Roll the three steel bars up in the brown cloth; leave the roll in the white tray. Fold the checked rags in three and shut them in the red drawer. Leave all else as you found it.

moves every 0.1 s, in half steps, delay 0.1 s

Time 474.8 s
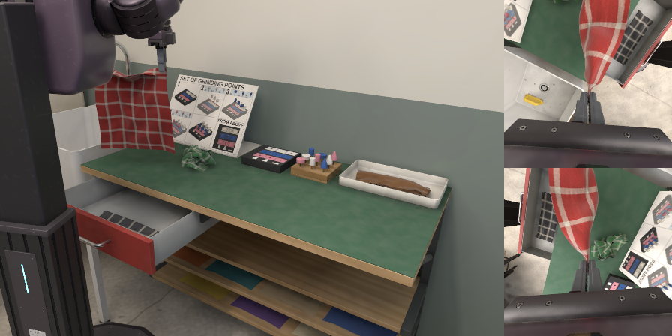C523 R426557595500600500513500599002e477469545 L369557603500600500486500401003e301468576

hold
hold
hold
B500499499
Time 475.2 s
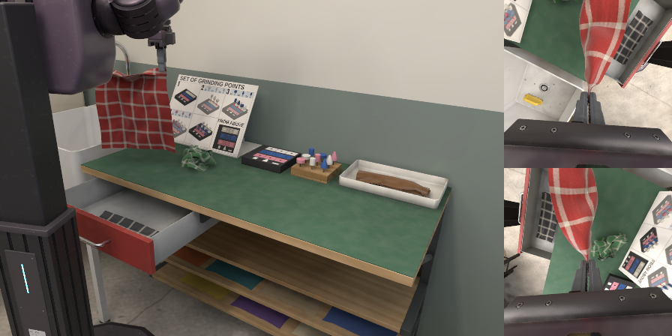C523 R426557595500600500513500599002e477469545 L369557603500600500486500401003e301468576

B499494496
L501500497 B498486492
B497478487
B496470482
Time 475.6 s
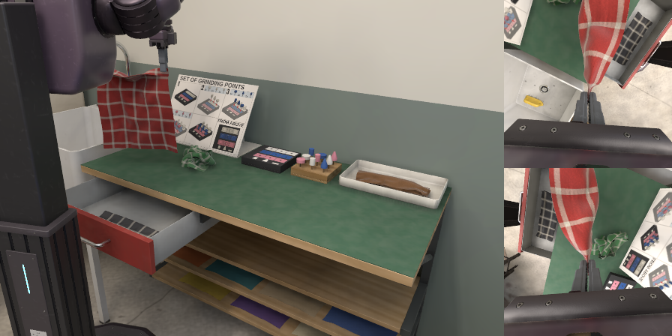C523 R430557594500600500515500599002e484469540 L373557603501600500485500401003e309468576

B495463477
B494457473
B493452470
B492447468
